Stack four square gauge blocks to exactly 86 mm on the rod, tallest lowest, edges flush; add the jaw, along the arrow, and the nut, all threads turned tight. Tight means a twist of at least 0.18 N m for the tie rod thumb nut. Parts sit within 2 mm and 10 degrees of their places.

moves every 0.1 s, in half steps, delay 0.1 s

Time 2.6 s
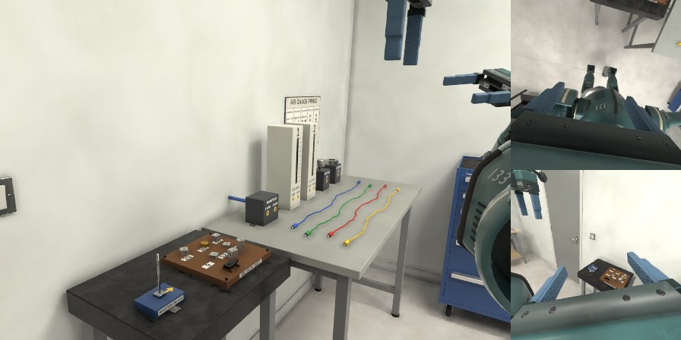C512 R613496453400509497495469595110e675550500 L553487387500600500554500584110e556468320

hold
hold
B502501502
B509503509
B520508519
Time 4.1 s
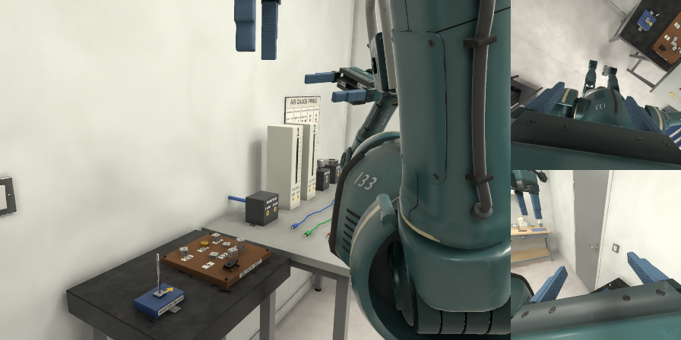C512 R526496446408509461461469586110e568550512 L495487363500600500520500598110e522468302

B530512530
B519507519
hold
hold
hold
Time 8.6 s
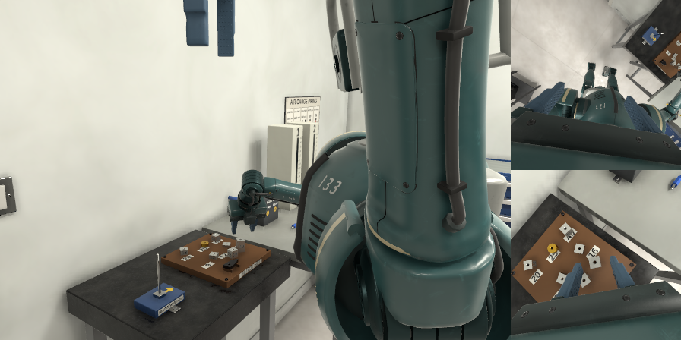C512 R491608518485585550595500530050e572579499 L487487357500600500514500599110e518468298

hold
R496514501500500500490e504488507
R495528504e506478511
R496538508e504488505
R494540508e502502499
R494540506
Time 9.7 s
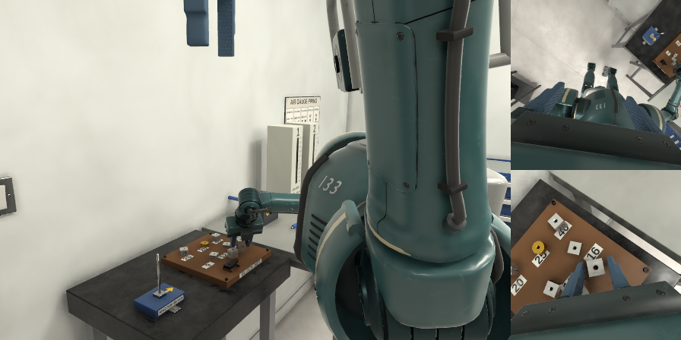C512 R488624520485586549596500530040e571579499 L487487357500600500514500599110e518468298

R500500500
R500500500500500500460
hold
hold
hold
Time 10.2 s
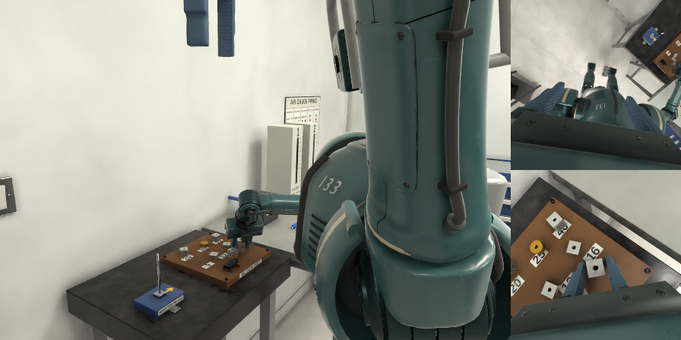C512 R488624520485586549595500530031e572579499 L487487357500600500514500599110e518468298

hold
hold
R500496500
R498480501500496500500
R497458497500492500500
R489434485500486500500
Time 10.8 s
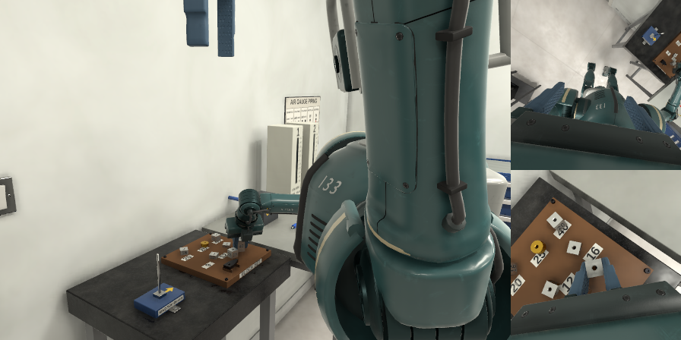C512 R488622520484586549595500531024e572578499 L487487357500600500514500599110e518468298

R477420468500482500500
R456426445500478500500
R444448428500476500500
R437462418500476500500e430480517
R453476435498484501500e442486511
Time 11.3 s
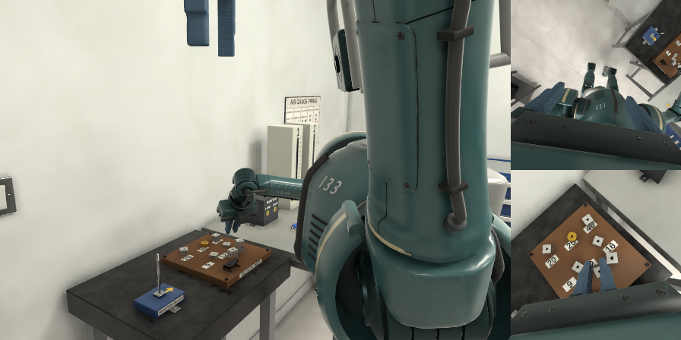C512 R480605509476585546588499547010e564572504 L487487357500600500514500599110e518468298

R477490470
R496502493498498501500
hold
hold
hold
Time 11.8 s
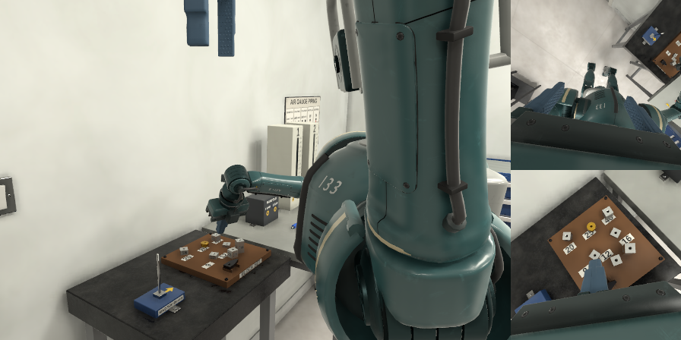C512 R474602501473586544585500553000e557570505 L487487357500600500514500599110e518468298

R510506511495504497540
R521514527487508494500
R533524542482512491500
R542530549477516489500
R544530551475518487500
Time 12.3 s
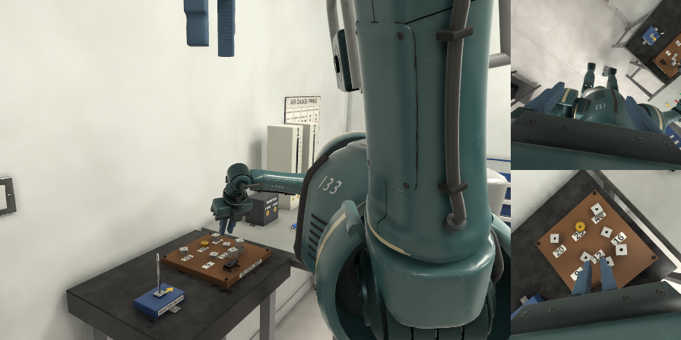C512 R479606507479591537588501548021e561568506 L487487357500600500514500599110e518468298

R542528549475518487500
R534522539480514490500
R524516528487508494500
R513508515494504496500
R504502505
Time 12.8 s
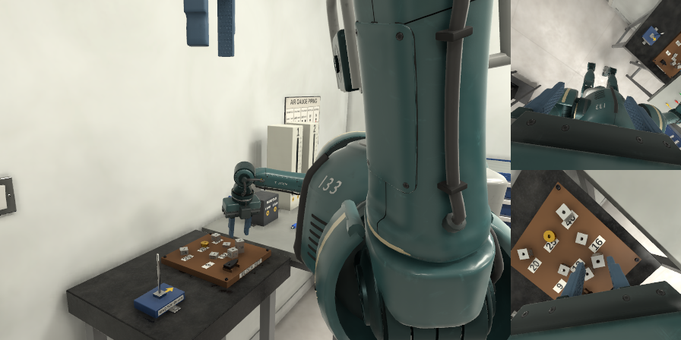C512 R488612518491597521593501536040e567569505 L487487357500600500514500599110e518468298

hold
hold
R498516501
R499532503
R499542504
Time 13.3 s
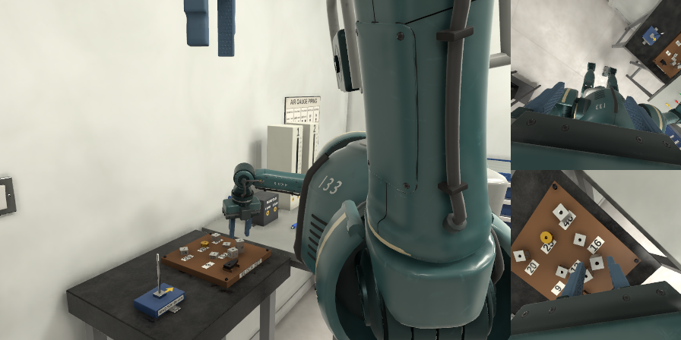C512 R488615518492597521593500536040e567569504 L487487357500600500514500599110e518468298

R499542504
R499538503
R499532503
R498520501
hold
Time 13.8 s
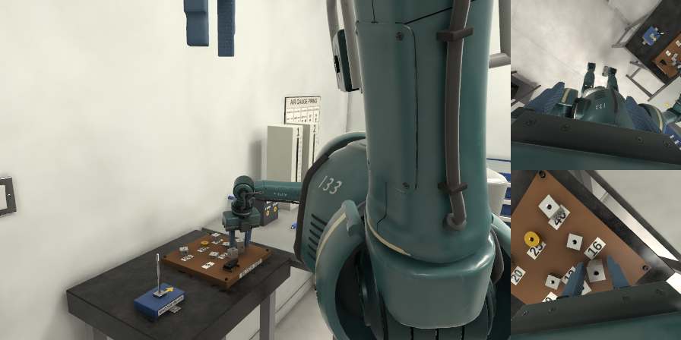C512 R488624519492597521593500536040e567572503 L487487357500600500514500599110e518468298

hold
R500500500500500500460
hold
hold
hold
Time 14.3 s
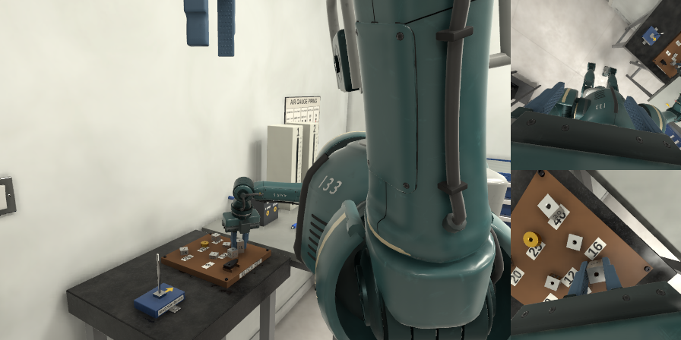C512 R488624519492597521593500536024e567572503 L487487357500600500514500599110e518468298

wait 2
R500496500
R500480500500498500500
R497458497500494500500
R489432485500488500500
R477418470500482500500
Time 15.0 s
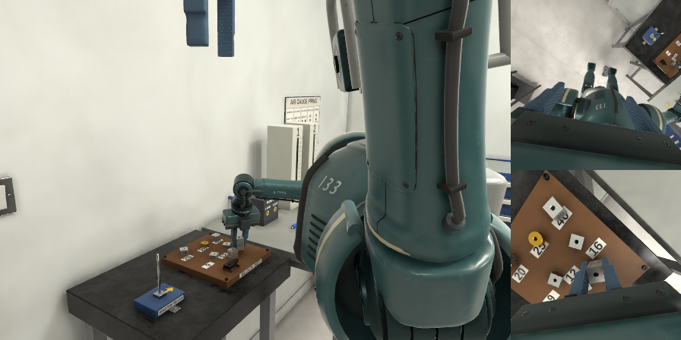C512 R487620519491597521593500538024e567571504 L487487357500600500514500599110e518468298

R461426446500480500500e461472515
R448446427500478500500e444488510
R439460417500478500500e426512499
R436468416498478501500e419522491
R435470412498478501500e415512490
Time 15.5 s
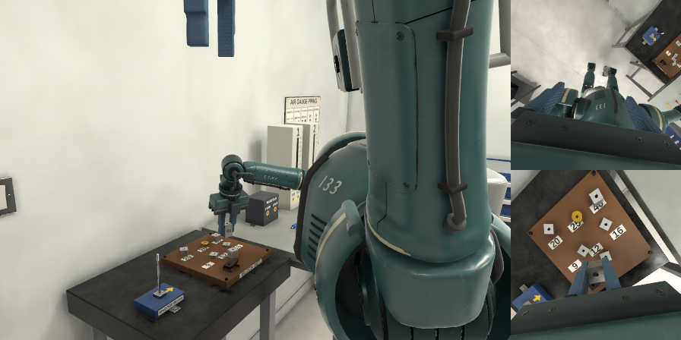C512 R475603502488597519583499556024e551568506 L487487357500600500514500599110e518468298

R435468412500478500500e412500489
R436468414501480502500e413492487
R436468414499480503500e414484482
R437468413498478501500e413478478
R437466411498478501500e414470476
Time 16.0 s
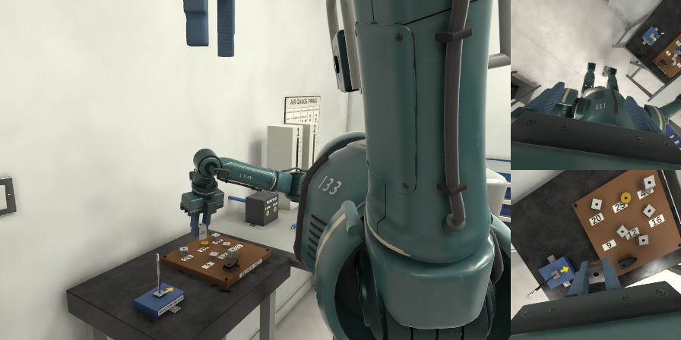C512 R458596479484597516571500570024e527566502 L487487357500600500514500599110e518468298

R437468411501478502500e415462471
R437470413501480502500e420456468
R444476422498482501500e430458466
R453484434498484501500e444460470
R470506459
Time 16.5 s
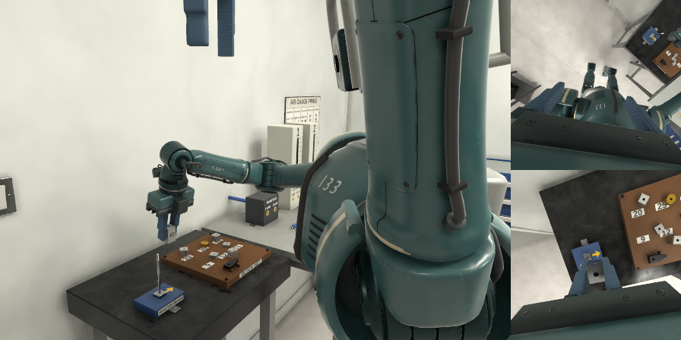C512 R443589459482597514558499581024e510557495 L487487357500600500514500599110e518468298

R485520482501496502500
R496518495
R500506500500498500500
hold
hold
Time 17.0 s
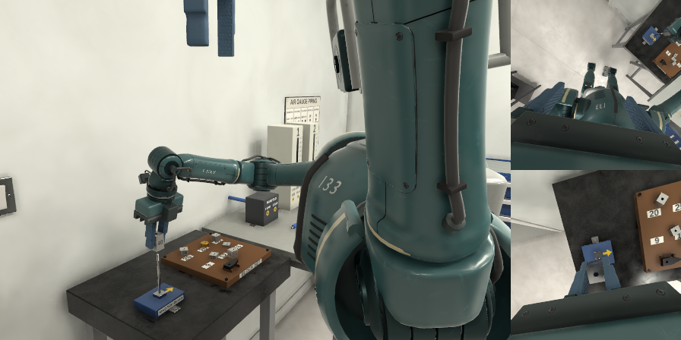C512 R439592453481597513554500584024e506556493 L487487357500600500514500599110e518468298

R500508500
R500516500500502500500
R500518500
R500516500
R500524500
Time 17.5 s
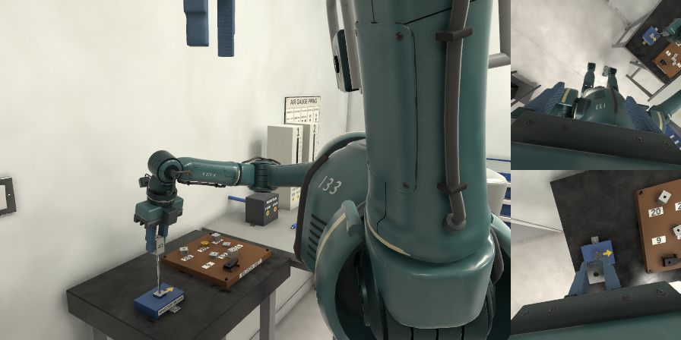C512 R439594453481597513554500584024e506557493 L487487357500600500514500599110e518468298

R500536500
R500550500
R500562500
R500570500
R500568500
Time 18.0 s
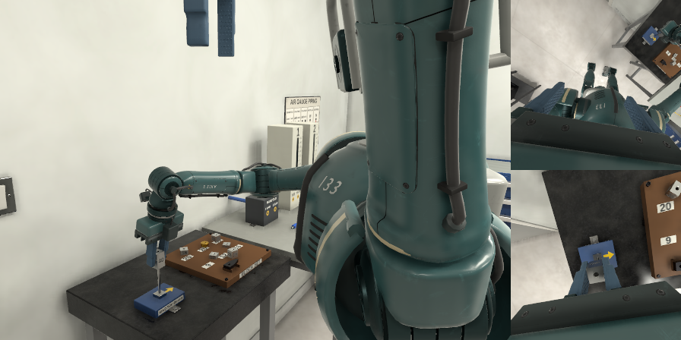C512 R439607453481597513554500584024e508563492 L487487357500600500514500599110e518468298

R500560500
R500552500
R500536500
R500524500
hold
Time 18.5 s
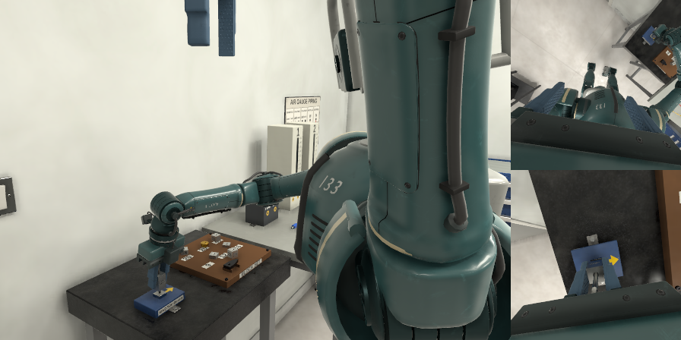C512 R439618453481597513554500584024e509566491 L487487357500600500514500599110e518468298

R500526500
hold
hold
R498512501501500504508
R498500501504500507500
R497498503512500517500
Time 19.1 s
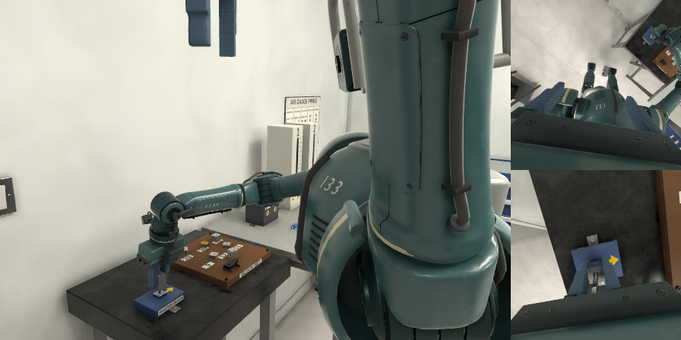C512 R439618453479597514554500584024e510567492 L487487357500600500514500599110e518468298

R497496503517500526500
R497496503518500530500
R495498504519500532500
R495502504518500528500
R496506501516500524500
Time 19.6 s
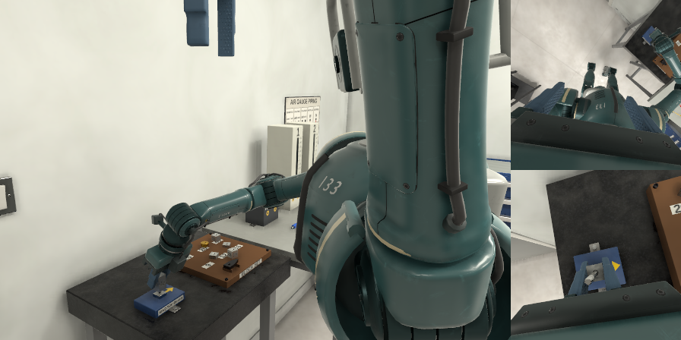C512 R438618453458586527554500584024e513568493 L487487357500600500514500599110e518468298

R498508501512500517500
R500512500
R500512500
R500510500501500502500
hold
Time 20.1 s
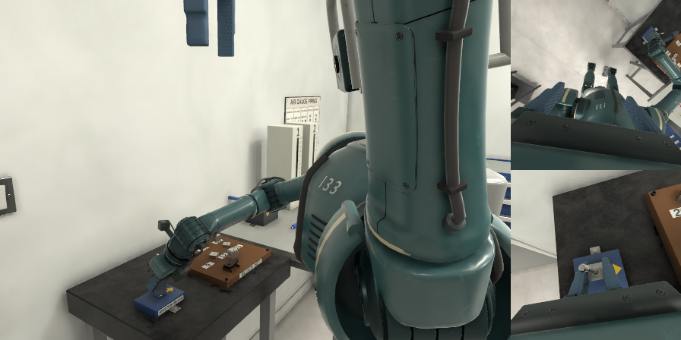C512 R438620454449579533554500584024e514571493 L487487357500600500514500599110e518468298

hold
hold
R500508500499500498512
hold
hold
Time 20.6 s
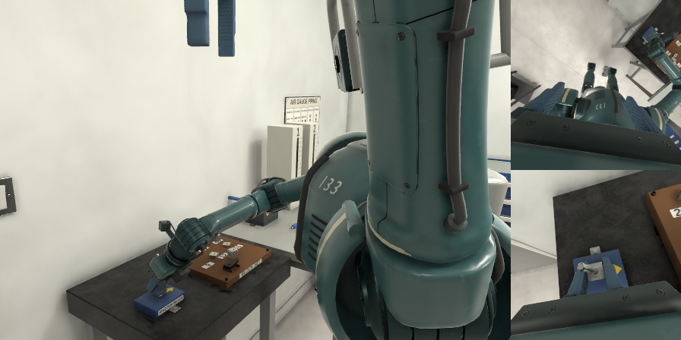C512 R438621454449579533554501584035e514571493 L487487357500600500514500599110e518468298

hold
R507492496500500500504
R514478491
R526462489
R540448489e504478511
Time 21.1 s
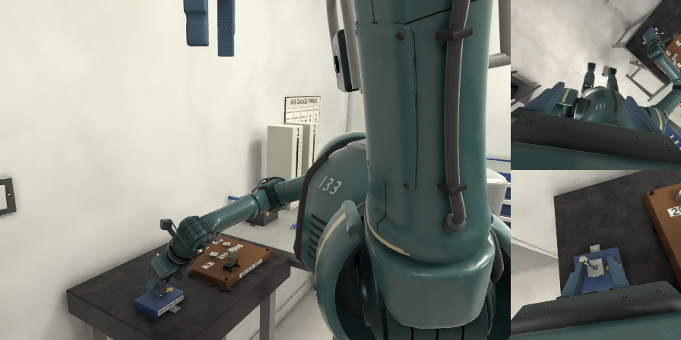C512 R440618453449579533554501584040e514570493 L487487357500600500514500599110e518468298

R552450506502504499500e519474525
R559464537502508499500
R562484566500512500500
R559498584500512500500
R559506590500512500500
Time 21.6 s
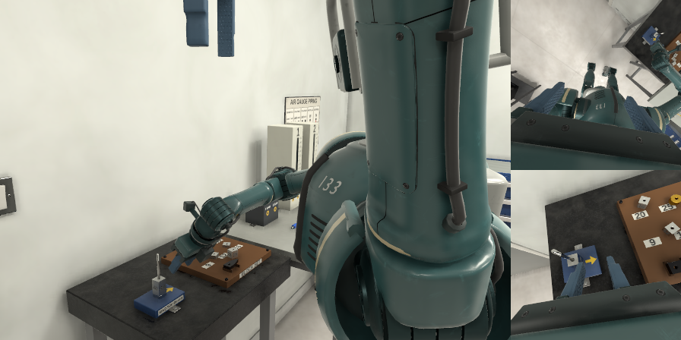C512 R456609463451579537560500580040e528563503 L487487357500600500514500599110e518468298

R557508590500512500500
R557508590500514500500
R556508591502514499500
R557508590502512499500
R557508590500512500500
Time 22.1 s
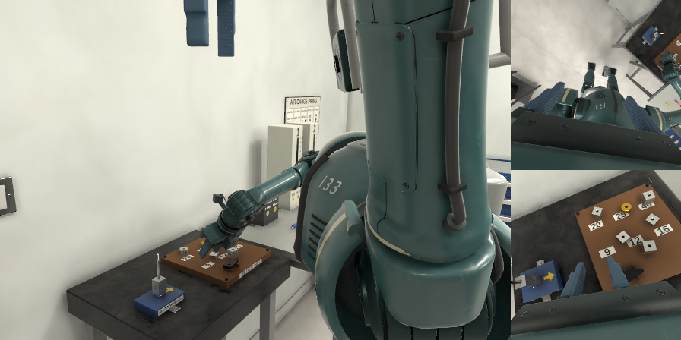C512 R469611485455579542568500573040e547553510 L487487357500600500514500599110e518468298

R556508587500512500500
R552506580500512500500
R542506568500510500500
R529504549500506500500
R518502528500504500500
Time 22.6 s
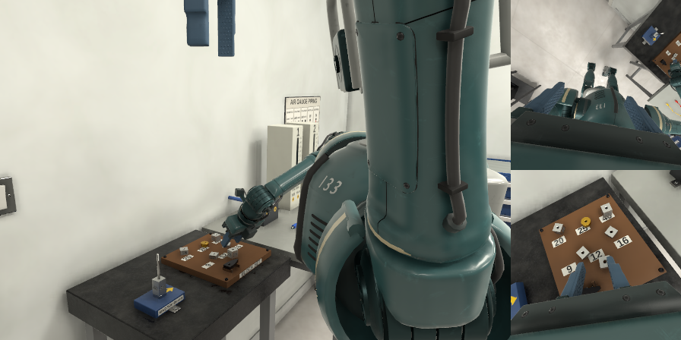C512 R483613506459579546575500566040e566537510 L487487357500600500514500599110e518468298

R508500510
hold
hold
R499516503
R497530505
R496540506
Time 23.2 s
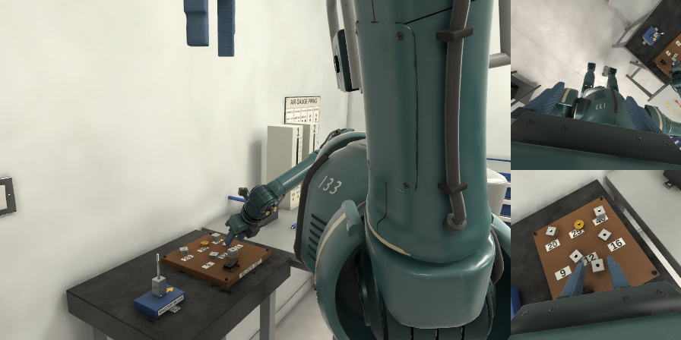C512 R484615507460579546576500565040e566538511 L487487357500600500514500599110e518468298

R494540506
R496538506
R497532505
R499518503
hold
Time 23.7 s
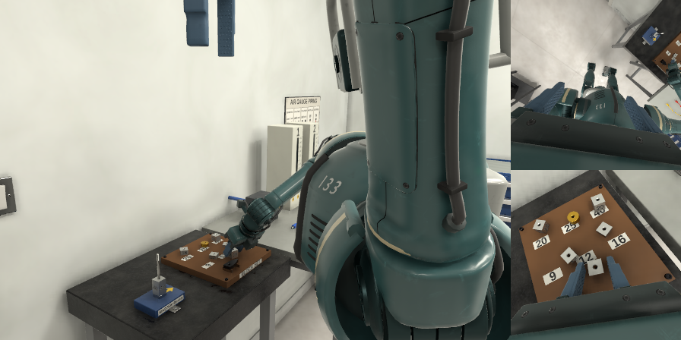C512 R483625509460579546576500565040e563542511 L487487357500600500514500599110e518468298

R500500500
R500500500500500500460
hold
hold
hold
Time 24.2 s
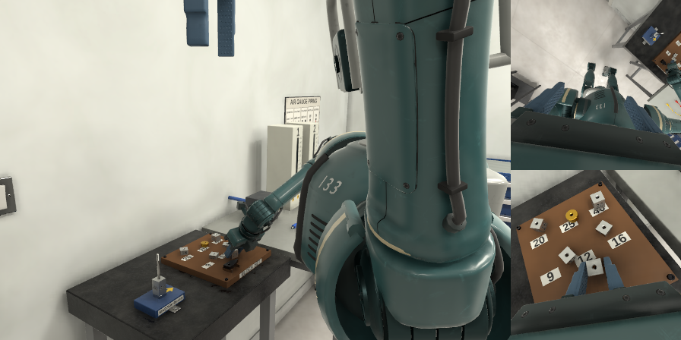C512 R483625509460579546576500565024e563542511 L487487357500600500514500599110e518468298

hold
hold
R500496500
R500480500
R497458497500496500500
R489434485500494500500
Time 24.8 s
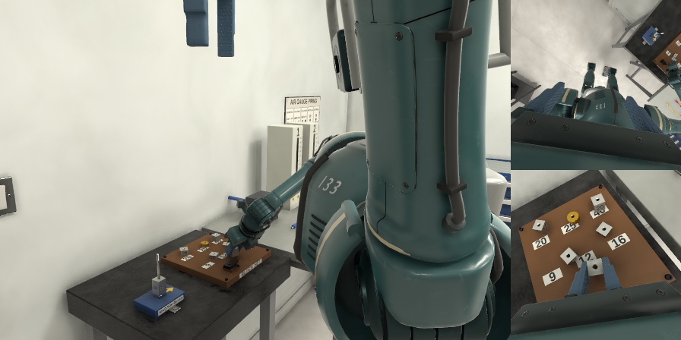C512 R483621509459579546575500566024e564540511 L487487357500600500514500599110e518468298

R477418470500492500500
R459426446500490500500
R444446428500488500500
R434460416500488500500
R434464415500490500500e415552499
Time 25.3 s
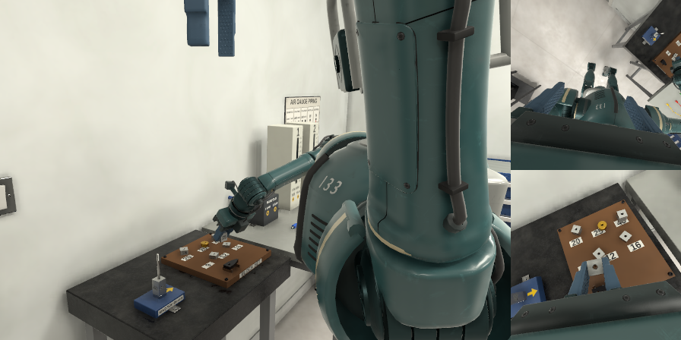C512 R471604494455579542569500573024e557545511 L487487357500600500514500599110e518468298

R434466415500490500500
R434466415500488500500
R435468412500488500500
R436468414501488502500
R433466413501488502500
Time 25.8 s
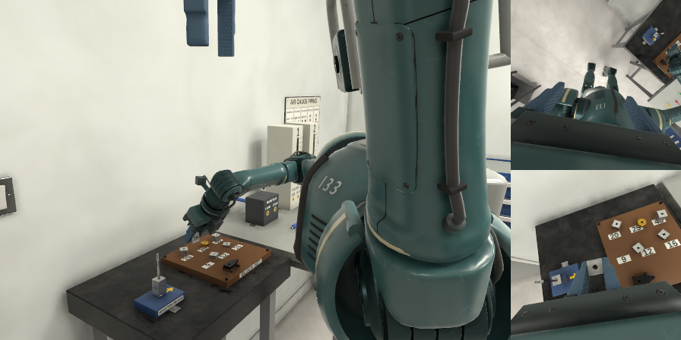C512 R454595472451579537561500579024e531556506 L487487357500600500514500599110e518468298

R436466414500490500500
R440472421500490500500e413506455
R451484434500490500500
R469506458
R485522480
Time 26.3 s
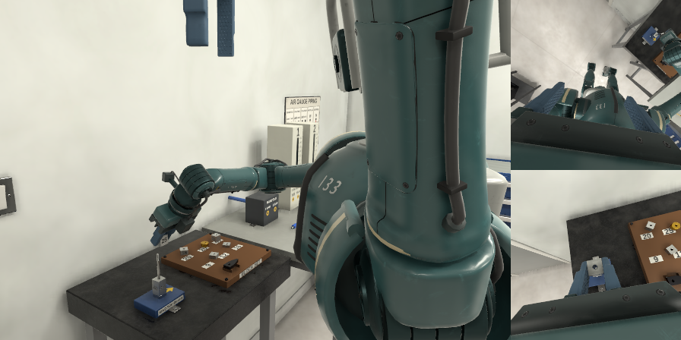C512 R440590454449579533554500584024e513559497 L487487357500600500514500599110e518468298

R496520495
hold
hold
hold
R500504500
R500510500500498500500
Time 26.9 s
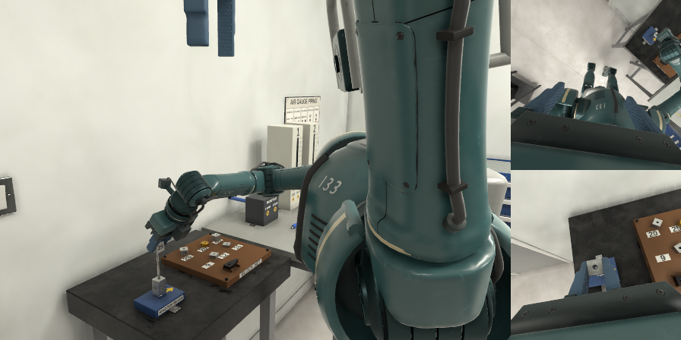C512 R439593453448579533554500584024e511560495 L487487357500600500514500599110e518468298

R500512500
R500514500
R500522500
R500532500
R500544500
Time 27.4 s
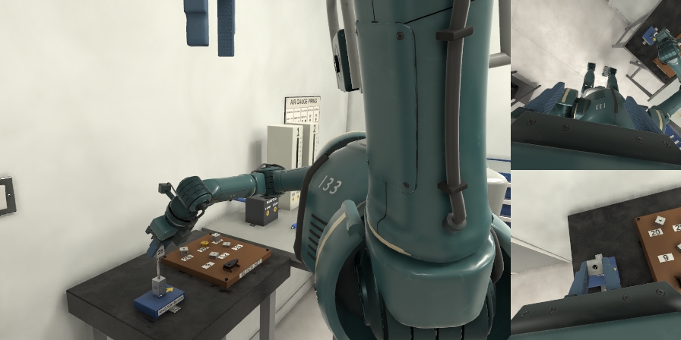C512 R439598453448579533553500585024e512563495 L487487357500600500514500599110e518468298

R500554500
R500554500
R500544500
R500530500
R500520500
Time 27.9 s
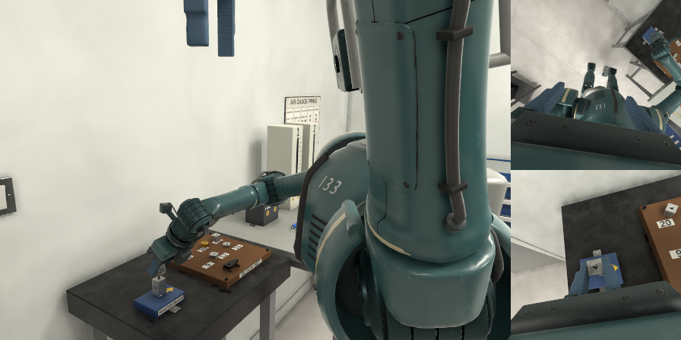C512 R439610453448579533553500585024e514567494 L487487357500600500514500599110e518468298

hold
hold
hold
R500500500500500500512
hold
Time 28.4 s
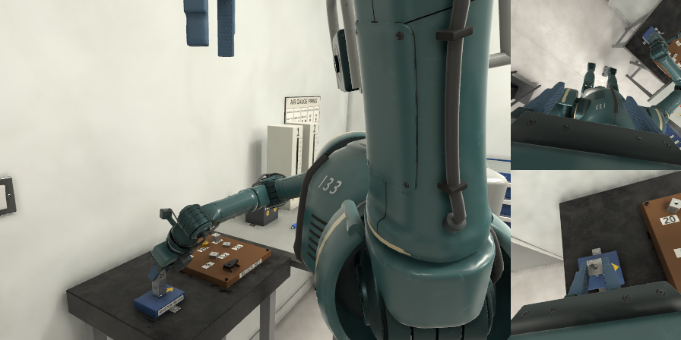C512 R439612453448579533553500585024e514568494 L487487357500600500514500599110e518468298

hold
hold
R505492496500500500504
R516478491
R530462494
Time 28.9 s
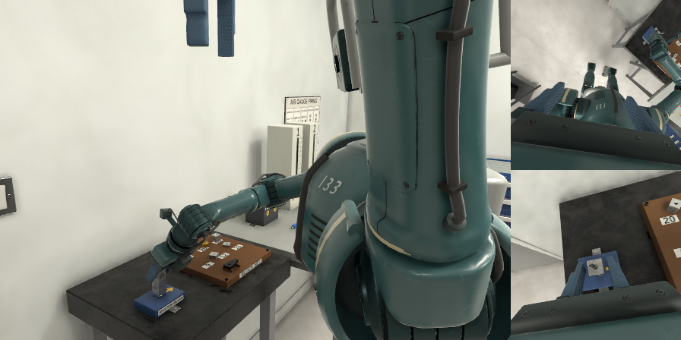C512 R440612452448579533553500585040e514568494 L487487357500600500514500599110e518468298

R544456506500496500500
R549468534500492500500
R546492569500488500500
R543512591500486500500
R541518598501486502500
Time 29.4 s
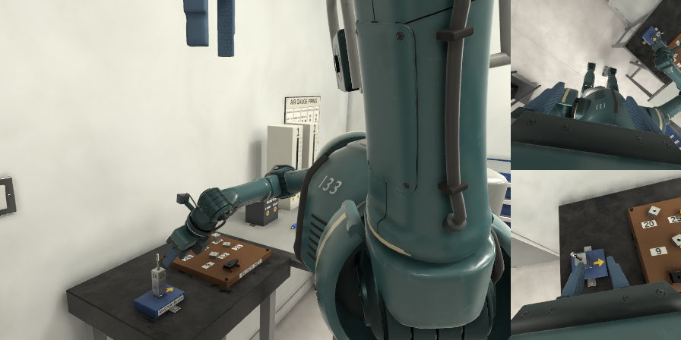C512 R451604461446579529548500588040e531560505 L487487357500600500514500599110e518468298

R540520596501486502500
R540520596500484500500
R538518597500484500500
R538518597500486500500
R539518592500486500500
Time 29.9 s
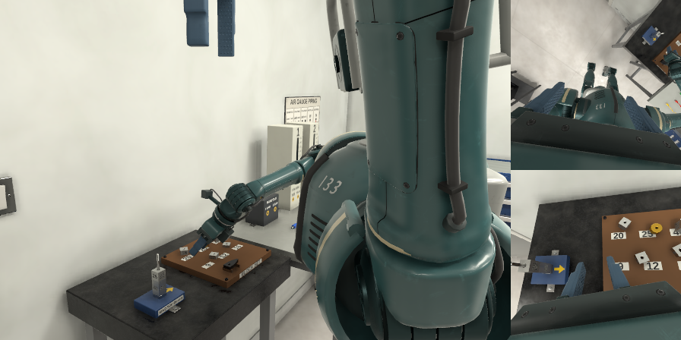C512 R461609484442578522536500593040e554547511 L487487357500600500514500599110e518468298

R537516587501486502500
R531514574501488502500
R522512554500492500500
R512506530500496500500
hold
